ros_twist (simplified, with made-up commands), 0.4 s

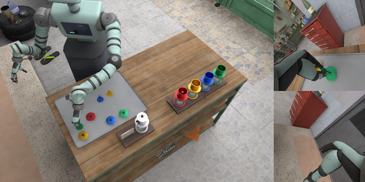R 425 -368 794, 0 0 -100, 94 -33 0, 81, tips 13 -10 103, 18 89 104, 3 90 105. L 737 128 811, 0 0 -100, -100 2 0, 1, tips 12 -29 105, 13 -49 106, 6 -37 57. Base. Camera 1255 534 1961, -57 -6 -82, -11 99 0

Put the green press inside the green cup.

right_twist: {linear: {x: 0.000, y: 0.000, z: 0.000}, angular: {x: 0.00, y: 0.00, z: 0.00}}
right_gripper: {position: 0.081}
right_thumb: {thumb_x: 0.000, thumb_y: 0.000, thumb_z: 0.000}
right_index: {index_x: 0.000, index_y: 0.000, index_z: 0.000}
right_middle: {middle_x: 0.000, middle_y: 0.000, middle_z: 0.000}
left_twist: {linear: {x: 0.000, y: -0.001, z: 0.080}, angular: {x: 0.00, y: 0.00, z: 0.00}}
left_gripper: {position: 0.000}
left_thumb: {thumb_x: 0.000, thumb_y: 0.000, thumb_z: 0.000}
left_index: {index_x: 0.000, index_y: 0.000, index_z: 0.000}
left_middle: {middle_x: 0.000, middle_y: 0.000, middle_z: -0.003}
cmd_vel: {linear: {x: 0.000, y: 0.000}, angular: {z: 0.000}}
